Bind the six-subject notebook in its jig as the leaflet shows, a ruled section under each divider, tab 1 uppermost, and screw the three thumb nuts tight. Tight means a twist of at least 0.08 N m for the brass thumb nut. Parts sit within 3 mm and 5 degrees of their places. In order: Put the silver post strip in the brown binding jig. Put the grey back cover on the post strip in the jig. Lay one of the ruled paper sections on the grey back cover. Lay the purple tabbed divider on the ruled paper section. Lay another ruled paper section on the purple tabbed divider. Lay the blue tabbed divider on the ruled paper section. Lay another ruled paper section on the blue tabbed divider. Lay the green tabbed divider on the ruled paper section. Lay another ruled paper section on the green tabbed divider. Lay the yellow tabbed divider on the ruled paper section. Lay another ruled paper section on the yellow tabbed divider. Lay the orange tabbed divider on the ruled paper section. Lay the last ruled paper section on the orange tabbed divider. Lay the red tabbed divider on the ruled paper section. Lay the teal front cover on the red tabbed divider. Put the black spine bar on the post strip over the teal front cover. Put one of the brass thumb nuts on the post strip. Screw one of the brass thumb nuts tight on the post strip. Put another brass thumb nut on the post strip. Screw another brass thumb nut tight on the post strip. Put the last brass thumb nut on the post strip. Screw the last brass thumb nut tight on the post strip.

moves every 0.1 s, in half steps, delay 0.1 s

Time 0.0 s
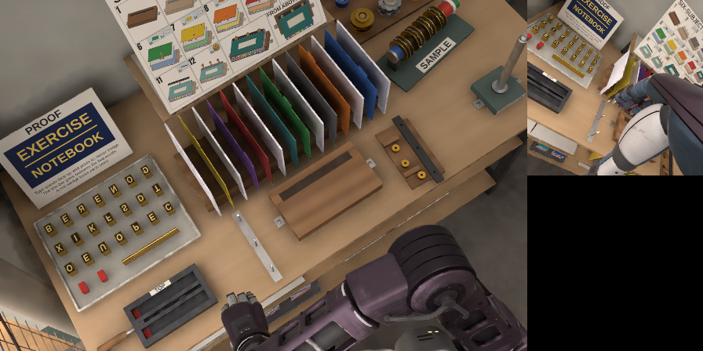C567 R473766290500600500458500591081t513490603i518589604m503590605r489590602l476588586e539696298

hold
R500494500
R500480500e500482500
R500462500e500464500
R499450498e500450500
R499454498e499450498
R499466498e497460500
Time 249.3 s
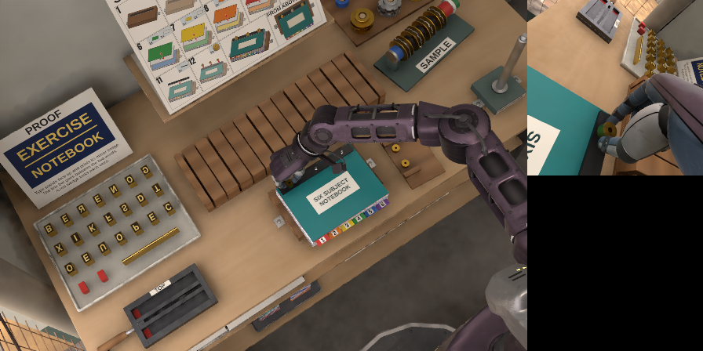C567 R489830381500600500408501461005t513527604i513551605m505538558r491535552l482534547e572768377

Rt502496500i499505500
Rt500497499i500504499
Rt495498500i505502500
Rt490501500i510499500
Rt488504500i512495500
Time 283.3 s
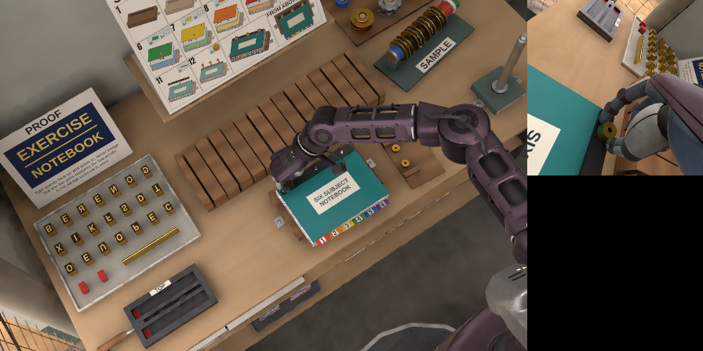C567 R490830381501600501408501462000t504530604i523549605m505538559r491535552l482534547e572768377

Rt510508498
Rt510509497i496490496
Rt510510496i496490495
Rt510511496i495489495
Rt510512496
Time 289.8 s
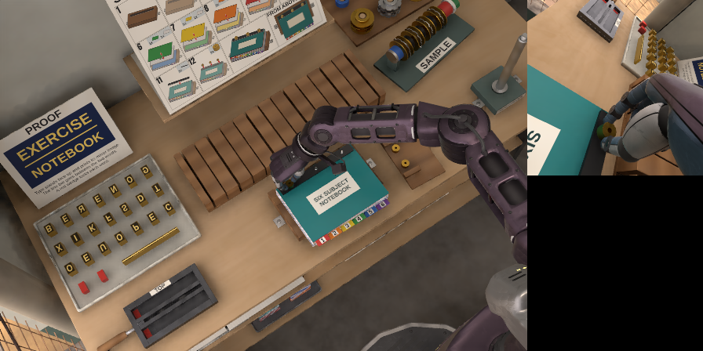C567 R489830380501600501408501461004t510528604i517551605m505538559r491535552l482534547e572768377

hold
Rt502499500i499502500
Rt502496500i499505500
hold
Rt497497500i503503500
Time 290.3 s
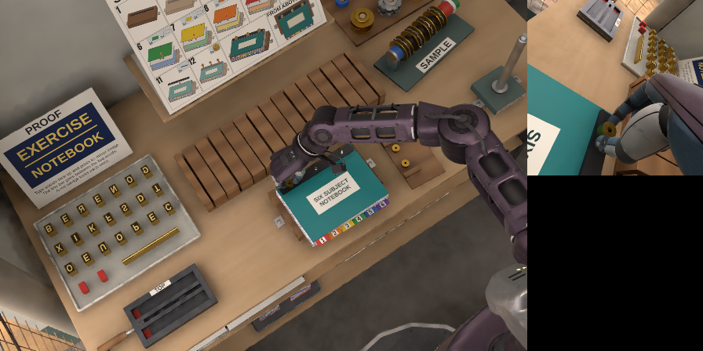C567 R490830381501600501408501461008t515525604i513554605m505538559r491535552l482534547e572768377

Rt491500500i508500500
Rt487503500i511497500
Rt489505500i510495500
Rt496507499i504493499
Rt504511499i497489498
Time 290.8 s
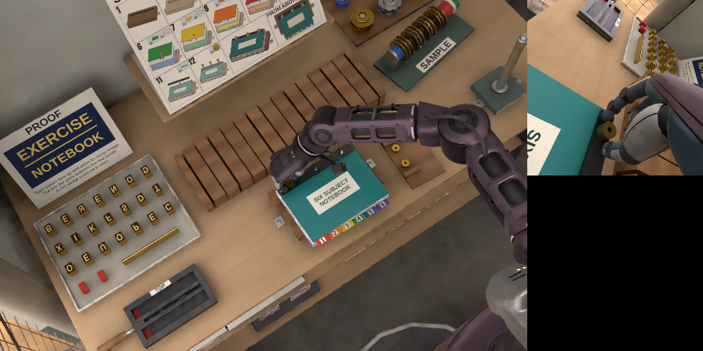C567 R490830381501600501408501462008t503525604i523553605m505538559r491535552l482534547e572768377

Rt509513497i493487496
Rt511509499
Rt510508498
Ri497491496
Rt510510497i497490496
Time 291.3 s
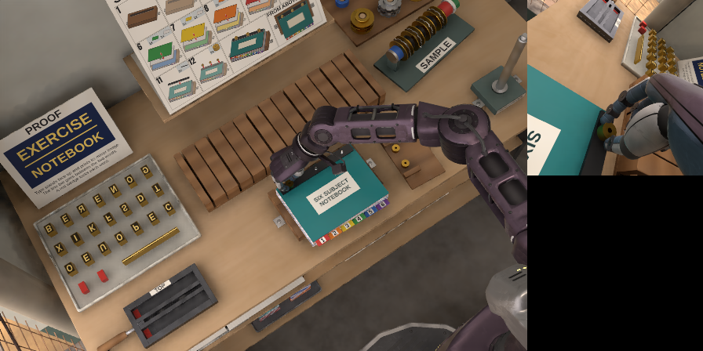C567 R490830380501600501408501461001t505530604i521549605m505538559r491535552l482534547e572768377

Rt510511496i496489496
Ri496489495
Rt510512495i496488495
hold
Rt508514495
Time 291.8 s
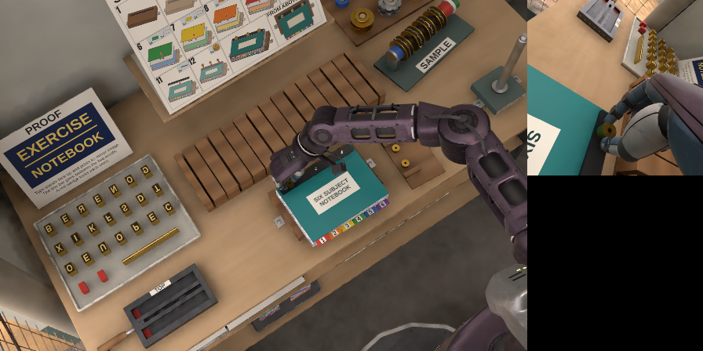C567 R490830380501600501408501461004t510527604i516551605m505538559r491535552l482534547e572768377

Rt504500500i498501500
Rt503497499i499503500
Rt502496499i499505500
Rt499497500i501503500
Rt494499500i506501500
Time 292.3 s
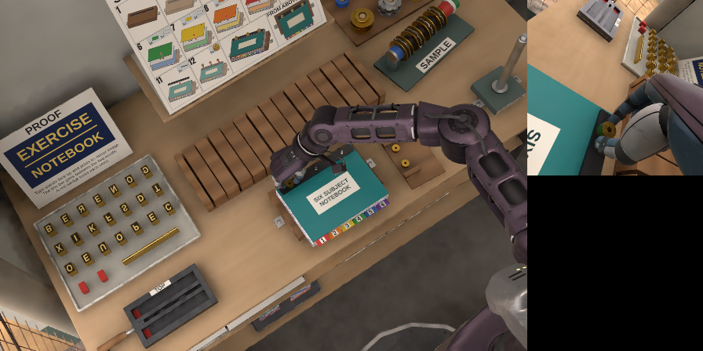C567 R490830381501600501408501461009t515524604i513554605m505538559r491535552l482534547e572768377

Rt488502500i510498500
Rt488505500i511495500
Rt493506500i506494500
Rt502509499i500491498
Rt508512498i495488496
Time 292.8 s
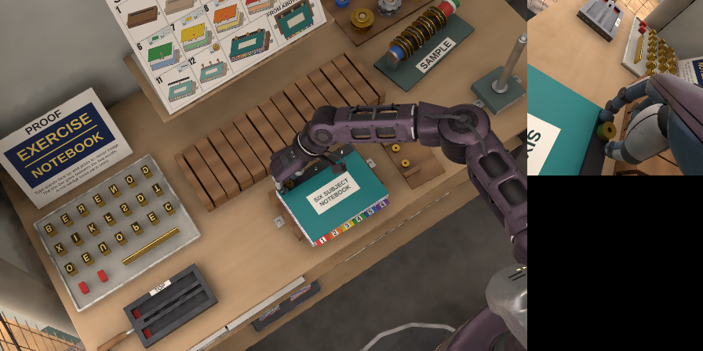C567 R490830381501600501408501462007t503526604i524553606m505538559r491535552l482534547e572768377

Rt509513497i494487495
Rt510508499i495490497
Rt510508498
Rt510509497i495490496
Rt510510496i495489495
Ri495489495
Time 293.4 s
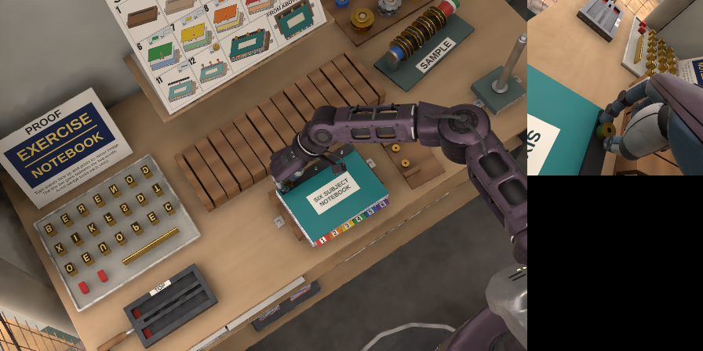C567 R490830381501600501408501462001t507529604i522549606m505538559r491535552l482534547e572768377

Rt510512496
Ri496488495
Rt509513495
hold
Rt503498500i500502500
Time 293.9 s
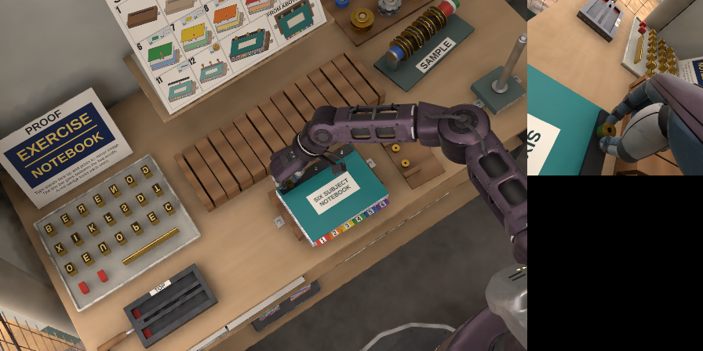C567 R490830381501600501408501461004t510527604i515551605m505538559r491535552l482534547e572768377

Rt500495500i500505500
Ri501505500
Rt495498500i504502500
Rt491501500i509499500
Rt489504500i511496500
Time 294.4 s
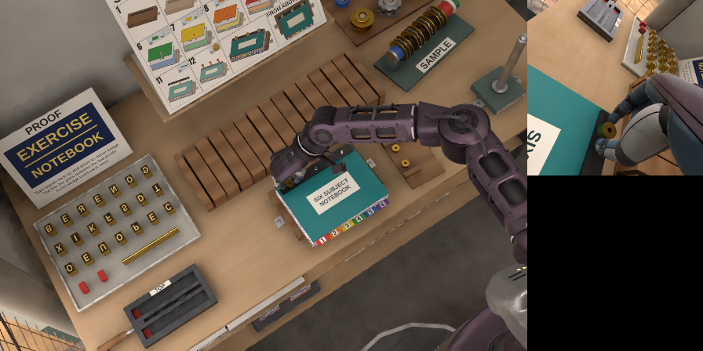C567 R490830380501600501408501461011t513523604i515556605m505538559r491535552l482534547e572768377

Rt492506500i508494500
Rt499508499i502492499
Rt506511498i496489497
Rt509513497i493487495
Rt510508499i494490497
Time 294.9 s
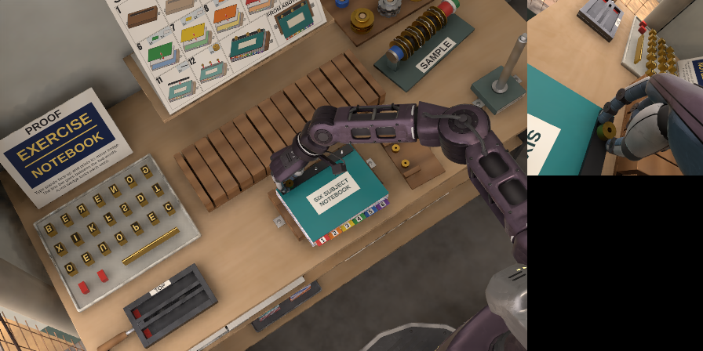C567 R490830381501600501408501462000t504530604i524548605m505538559r491535552l482534547e572768377

hold
Ri497491497
Rt509509497i497490496
hold
Ri496490496
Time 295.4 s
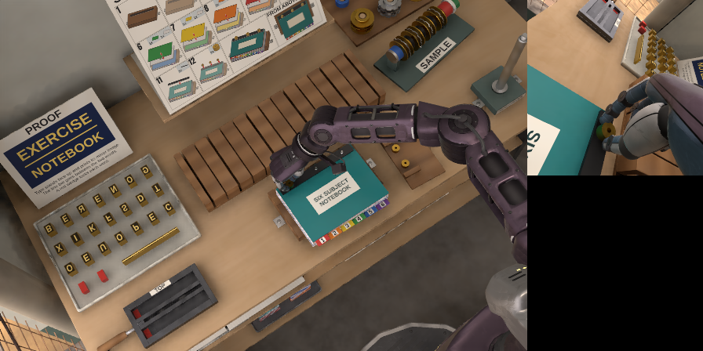C567 R489830381501600501408501461001t507529605i522549606m505538559r491535552l482534547e572768377

Rt508510497
hold
hold
Rt504512496i498489495
Rt500505498i500496497
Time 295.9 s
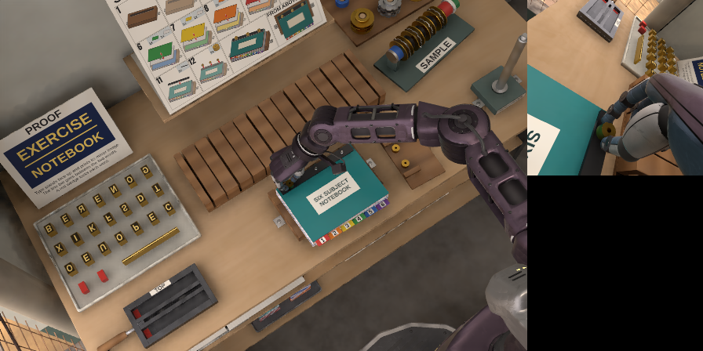C567 R489830381501600501408501461003t509528604i520550606m505538559r491535552l482534547e572768377

Rt497498499i502503499
Rt497496500i502504500
Rt499496500i499504500
Rt504496500i496504500
Rt508497500i493503500
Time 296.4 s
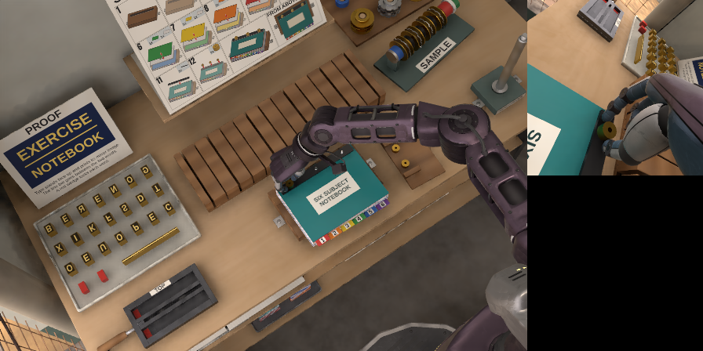C567 R490830381501600501408501462007t506526604i521553605m505538559r491535552l482534547e572768377

Rt508498500i493502500
Rt499500500i500499500m500500501
Rt500499501i498500501m500499503r500500502l500500501
Rm500499504l500499502
R498500497500498500500i497500500l500499502
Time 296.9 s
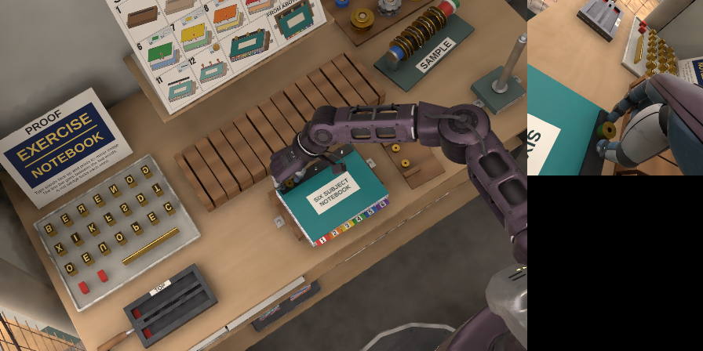C567 R490830381501600501408501462011t511523604i515556605m505537560r491535553l482534547e572768377

R498500497498492501500l500499502
R496500495497486502500r500499501
R499500496498488501500
R499498496
R500498497500498500500
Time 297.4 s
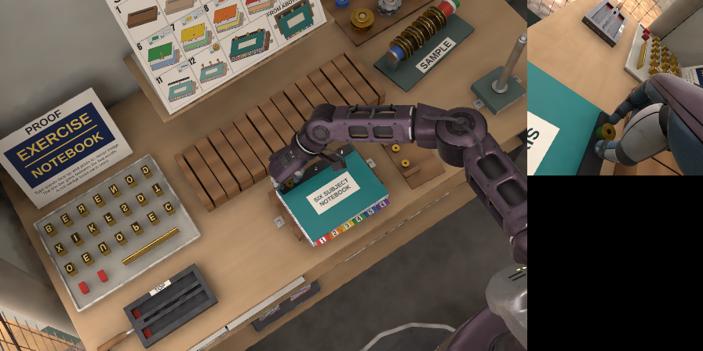C567 R489830380500600500410500456012t513522605i513556605m505536563r491534555l482532550e570770376

hold
hold
hold
Rt500506500i500495500
hold
Rt500504500i501495500
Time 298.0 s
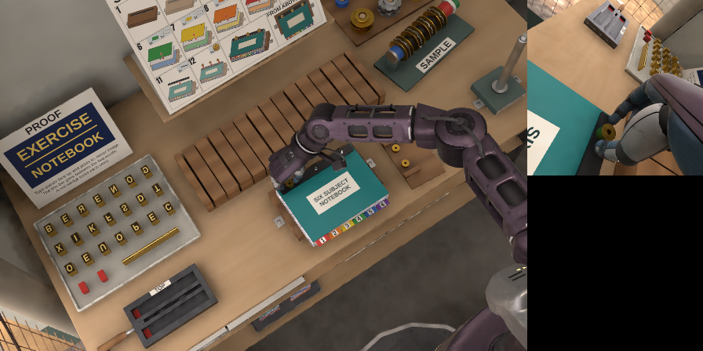C567 R489830380500600499411500455011t513522605i513555605m505536563r491534555l482532550e570770376

Rt500500499i501495500
Rt500504499i500498500
Rt501510498i501494498m500500499r500500499
Rt501515496i501491496m500500497r500500497l501500498
Rt501512497i501493497
Rt501509497i501495498m500500497
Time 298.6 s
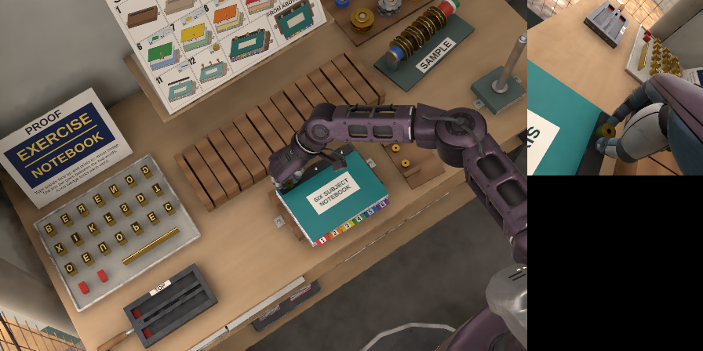C567 R489830380500600500411500455006t513525605i513551605m505537562r491534555l482532550e570770376

Rt500507498m500500497r500500498l501500498
Rr500500498
Ri500495499m500500497r500500498
Rr500501498l500501499
hold
Rt501509498i501494498
Rt501510498i501493498m500500499r500501499l500501499
Rt501509498i501494498
Rt501508498i501496499
Ri501495499
Ri501496499m500500501
Ri500495498
Rt501509498i501493498
Rt501511497i501492497m500500499r500500499
Rm500501498l500501499
hold
Ri501493498r500501499
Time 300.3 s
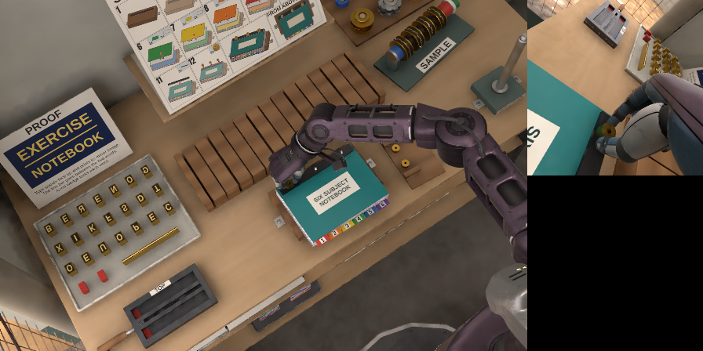C567 R489830380500600500411500455006t513525605i513551605m506537555r492535549l482535544e570770376

Rt501512497i502489496m500500501r500500501l500500501
Rt500500499i500500499m500500502
Rt500495500i500505500m500500503r500499502l500499502
Rt497496500i503504500r500499502
Rt492499500i507502500m500500502l501499502
Rt489503500i511497500r500500502
Rt489506500i510495500m500500502
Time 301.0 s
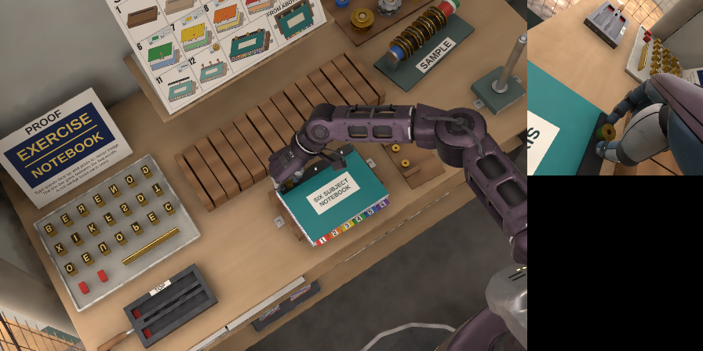C567 R489830380500600499411500455012t510521605i516555605m506538557r492535551l482534546e570770376

Rt496507500i505493500l500500501
Rt504510499i498490498r500500501
Rt510513498i493487496
Rt512508499m500500501r500500501l500500501
hold
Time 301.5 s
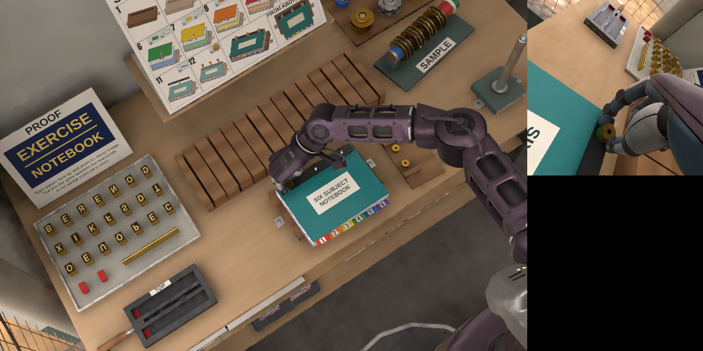C567 R489830380500600499411500455000t503530605i524546604m506538559r492535553l482534548e570770376

Rt510507499i495491496
Rt510509498
Rt510510497i495490495
Rt511511496i496490495r500500501
Ri496489495
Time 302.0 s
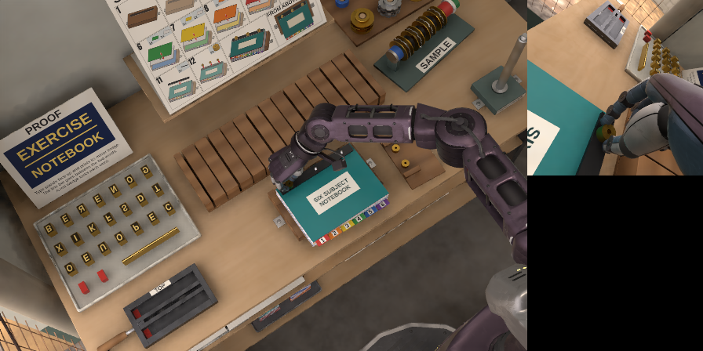C567 R489830380500600499411500455003t506527605i520548605m506538560r492535553l482534548e570770376

Rt510513496
hold
Rt504500500i498501500
Rt503497500i499504500
Rt503495500i499505500
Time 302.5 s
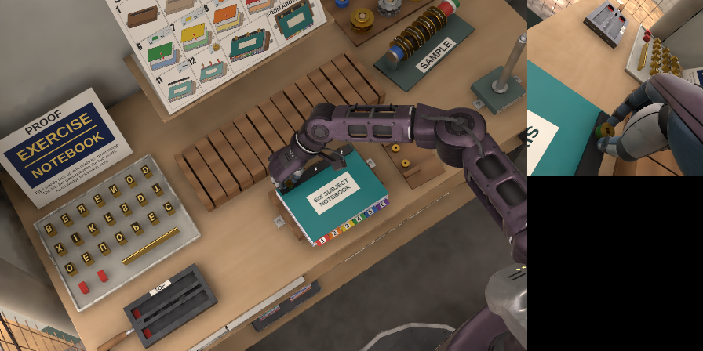C567 R489830380500600500411500455006t512525605i514550605m506538560r492535554l482534548e570770376

Rt501496500i501504500
Rt494498500i505502500
Rt489502500i510498500
Rt487506500i511495500
Rt492507500i507493500
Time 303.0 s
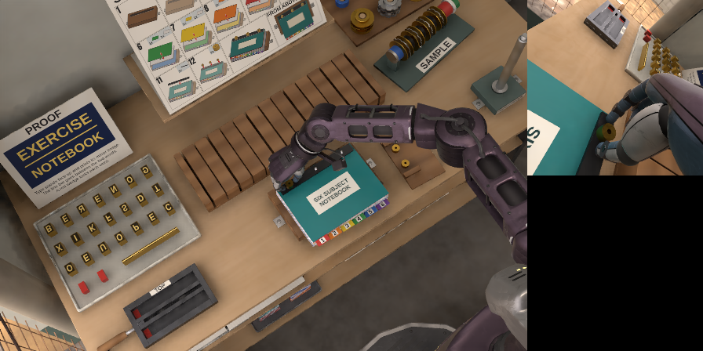C567 R489830380500600499411500455013t508521605i518555605m506538560r492535554l482534548e570770376

Rt500509499i500492499
Rt508512498i495488497
Rt511513498i494487496
Rt511507499i495491496
Ri495491496
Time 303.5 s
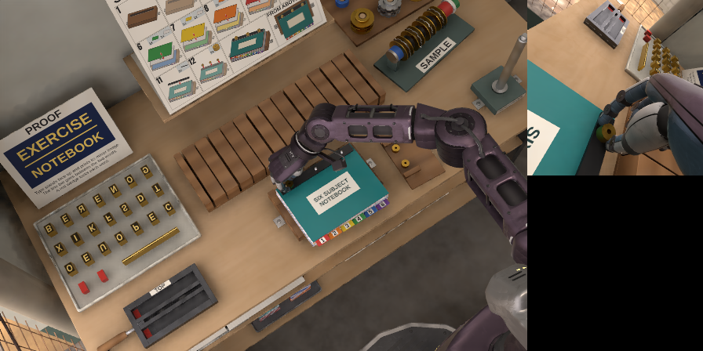C567 R489830380500600499411500455000t503531605i523546605m506538560r492535554l482534548e570770376

Rt511507498
Ri495490495
Rt511509497i495490495
hold
Rt510511496i497489495
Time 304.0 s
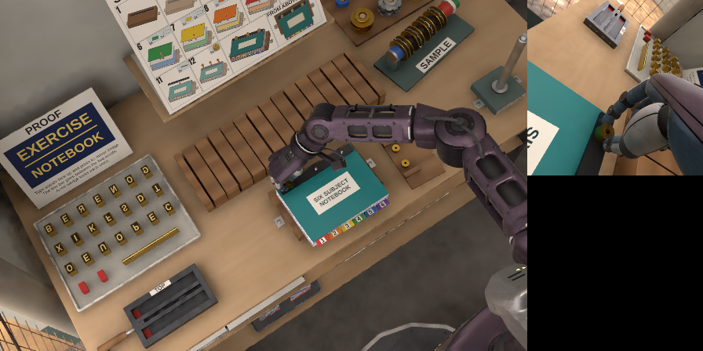C567 R489830380500600499411500455002t506529605i520548605m506538560r492535554l482534548e570770376

hold
Rt509512496
Rt504497500i498503500
Rt504494500i499506500
Rt503494500i499506500
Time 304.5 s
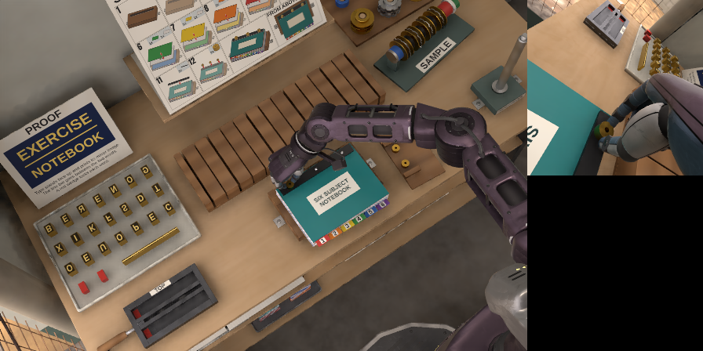C567 R489830380500600500411500455005t511527605i514550605m506538560r492535554l482534548e570770376

Rt498496500i503503500
Rt491500500i508500500
Rt487504500i511496500
Rt489506500i510494500
Rt497508500i504493500
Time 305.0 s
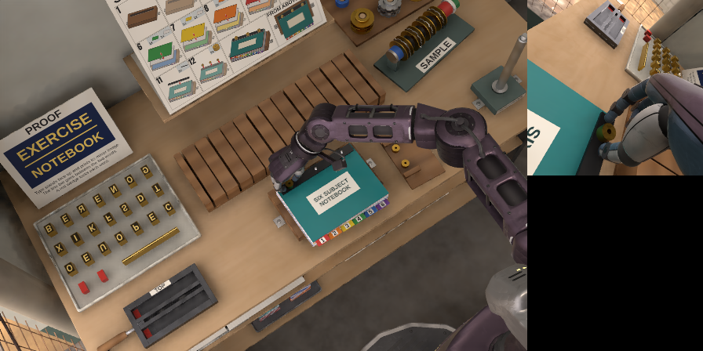C567 R489830380500600499411500455012t508521605i518554605m506538560r492535554l482534548e570770376

Rt505511499i497490498
Rt510513498i493487496
Rt511508499
Rt511507499i495491496
hold
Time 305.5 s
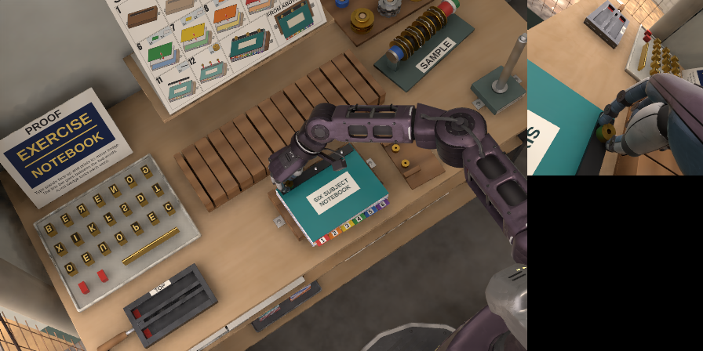C567 R489830380500600499411500455000t503531605i523547605m506538560r492535554l482534548e570770376

Rt511508498i495491496
Rt511509497i495490495
Rt511510496
Ri497489495
Rt510512496
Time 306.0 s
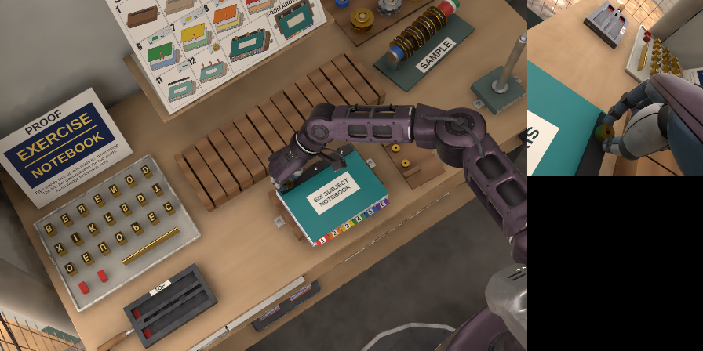C567 R489830380500600500411500455003t507528605i518549605m506538560r492535554l482534548e570770376

hold
Rt506497501i497502500
Rt506495500i497505500
Rt506493500i498506500
Rt502495500i501504500
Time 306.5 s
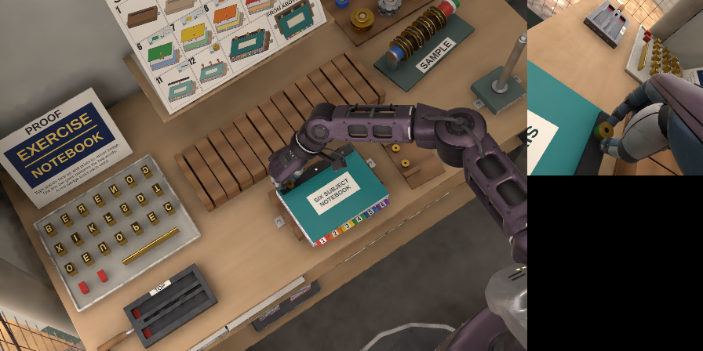C567 R489830380500600500411500455007t510525605i513551605m506538560r492535554l482534548e570770376

Rt494498500i506501500
Rt488503500i510497500
Rt488506500i511495500
Rt493507500i506494499
Rt502510500i499491499
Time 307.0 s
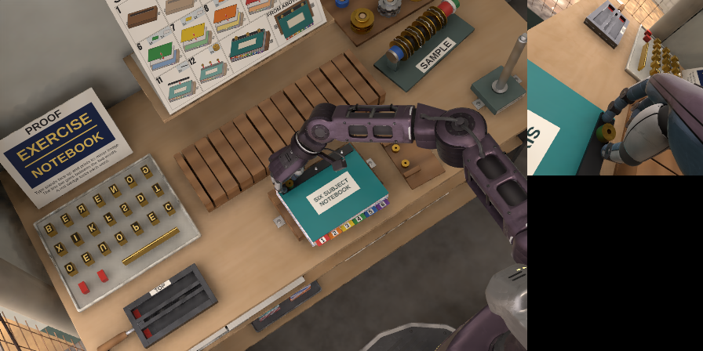C567 R489830380500600499411500455009t503523605i523552605m506538560r492535554l482534548e570770376

Rt509513499i494488497
Rt511513498i494487496
Rt511507499i496491497
hold
Rt511507498i495491496
Rt510508497i494491495
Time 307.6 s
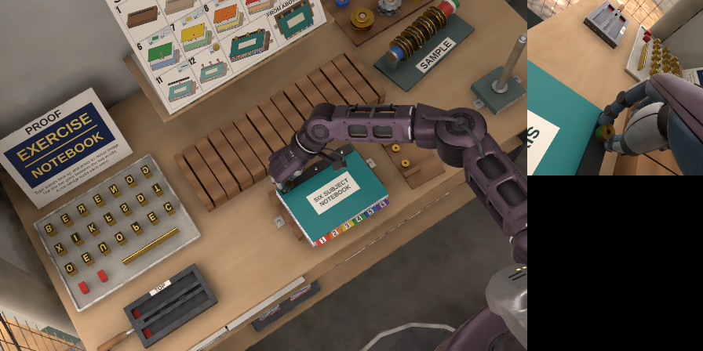C567 R489830380500600499411500455000t505530605i523546605m506538560r492535554l482534548e570770376

Rt511509497
Rt512510497i496490495
Rt512511497i497490496
hold
hold
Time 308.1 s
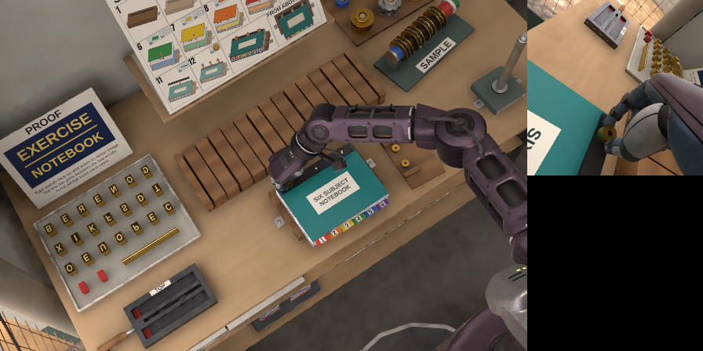C567 R489830380500600499411500455003t504528604i516548605m506538560r492535554l482534548e570770376

Rt510496501i497504500
Rt507493500i498507500
Rt504493500
Rt498496500i504504500
Rt490501500i509499500
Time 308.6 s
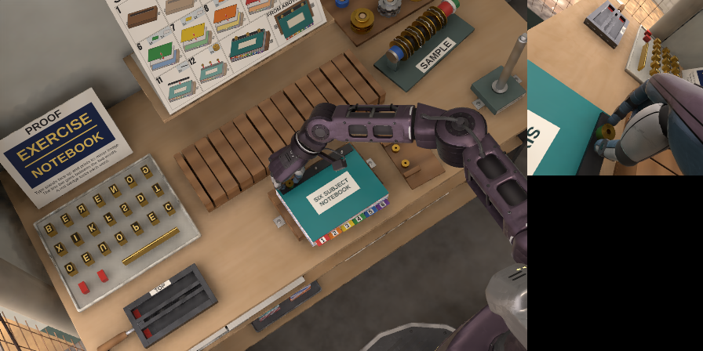C567 R489830380500600499411500455011t513522605i513554605m506538560r492535554l482534548e570770376

Rt488505500i512495500
Rt491507500i508494500
Rt499508500i502492499
Rt506511499i495489497
Rt510513499i493487496
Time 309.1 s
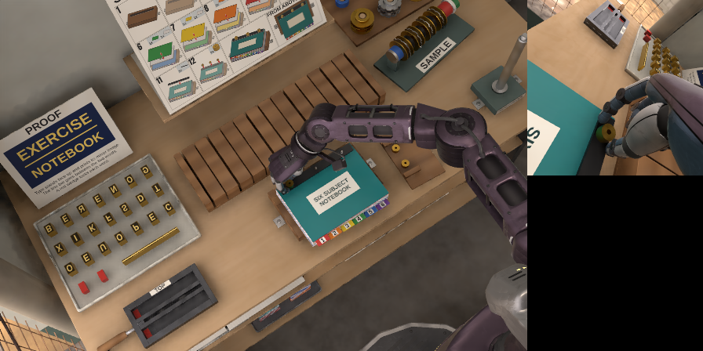C567 R489830380500600499411500455004t501527605i525549605m506538560r492535554l482534548e570770376

Rt511508499i495491497
Ri496492497
Ri496492496
Rt511509497
Rt511510497i496491496
Rt512511496i496491495
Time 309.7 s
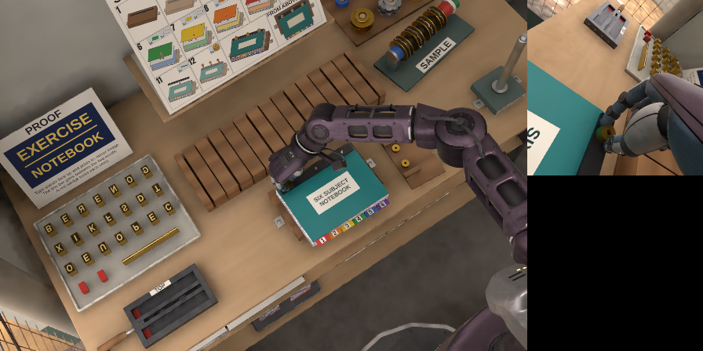C567 R489830380500600499411500455001t504529605i520547605m506538560r492535554l482534548e570770376

hold
hold
Ri499489496
Rt506509497i499491497
Rt506502499i499498499
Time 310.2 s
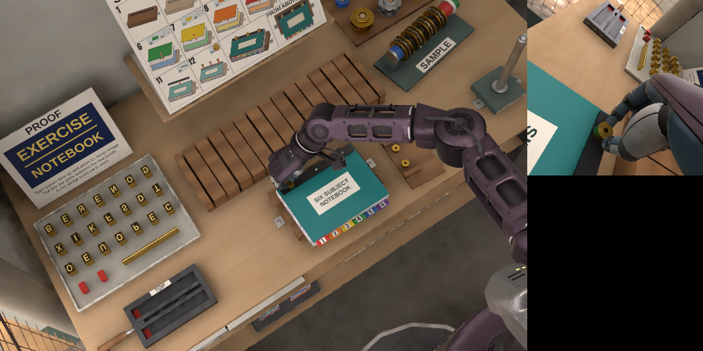C567 R489830380500600500411500455002t508529604i516548604m506538560r492535554l482534548e570770376

Rt506494500i498505500
Rt506492501i499507501
Rt504494501
hold
Rt499499500i500501500
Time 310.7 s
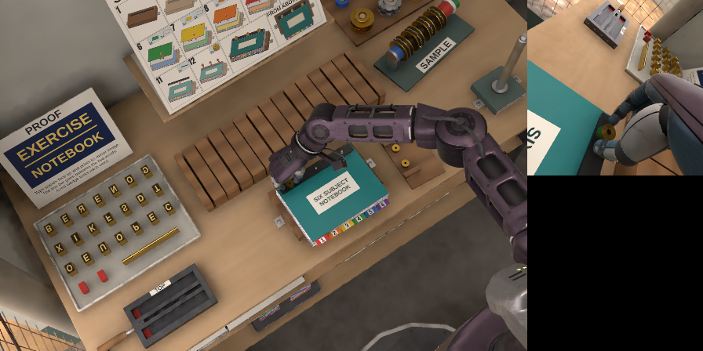C567 R489830380500600500411500455013t514521605i513555605m506538560r492535554l482534548e570770376

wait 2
Rt500501500i500501500m499500501r500499501l500500501
Rt500501500
hold
R500498497500494500500m500499501
R500498497500486500500l500499501
R500500497502482499500
R499500496502482499500
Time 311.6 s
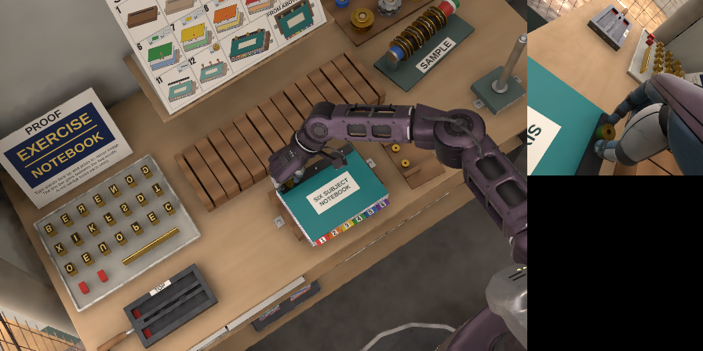C567 R489830380500600499412500452012t513521605i513556605m505537562r492534555l482533550e570770375

Rm500500501
R502498496500494500500
hold
hold
hold
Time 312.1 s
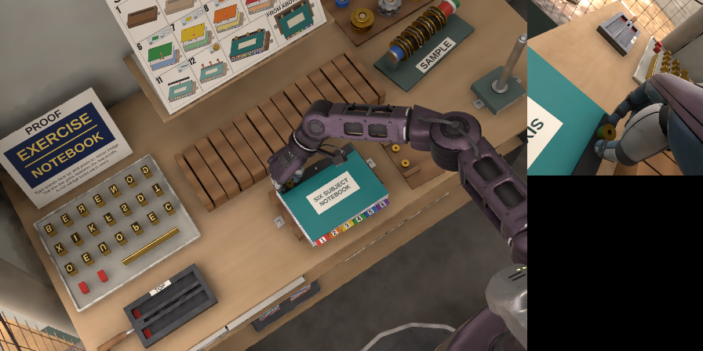C567 R489830380500600500417500444012t513521605i513556605m505537563r492534555l482533550e568771374

Rt500506500i500496500
hold
Rt499506500i500495500
Rt499501499i500495500
Ri500497500
Rt500507498i500496499m500500499
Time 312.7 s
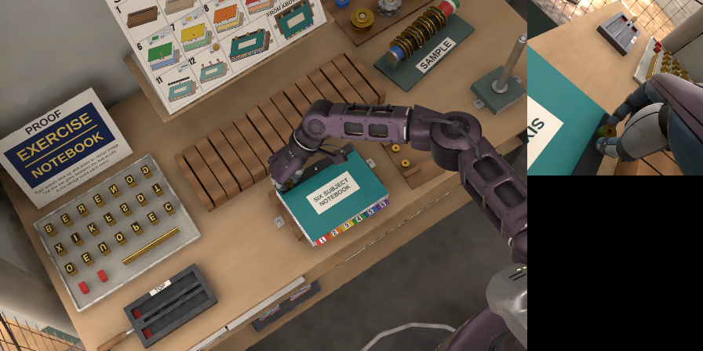C567 R489830380500600500417500444007t513525605i513552606m505537563r492534555l482533550e568771374

Rt501513497i501492497m500500497r500500498l501500498
Rt501515496i501491496
Rm500500497r500500497
Rt501512497m500500497l501500498
Ri502490497r500500498
Rt500512497m500500497r500500498l501500498
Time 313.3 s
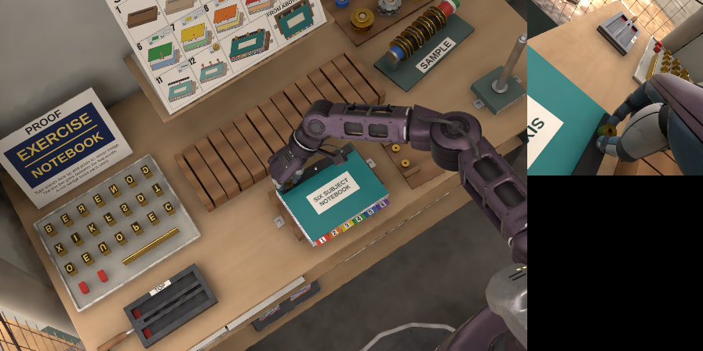C567 R489830380500600500417500444005t513526605i513551605m505537558r492534552l483533548e568771374

hold
Rm500500498r500500498l500500498
Rm500500498r500500498l500500498
hold
Rm500500498r500501498l500501499
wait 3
Rm500501499r499501499l500501499
hold
hold
Rt501506498i501494498m500499501r500499501l500499501
Rt500496500i500504500m500499502r501499502l500499502
Rt498495500i501505500m500499503r501499503l501499503
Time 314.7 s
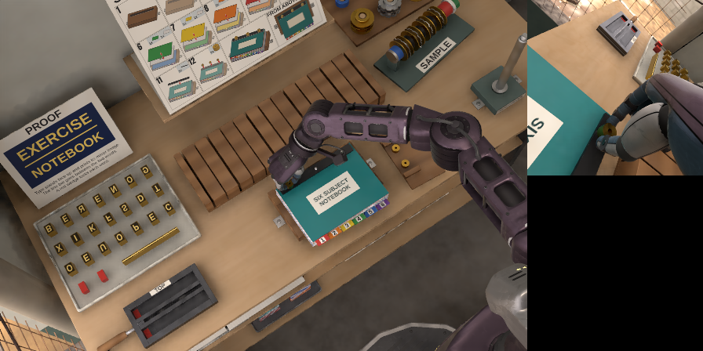C567 R489830380500600500417500444006t513526605i514552605m505538553r491535547l482534543e568771374

Rt494497500i505503500m500500503
Rt490501500i509499500r500500502
Rt489505500i511495500m500500502l500500501
Rt493507500i507494500r500500501l500500501
Rt500509500i501492499r500500501l500500501
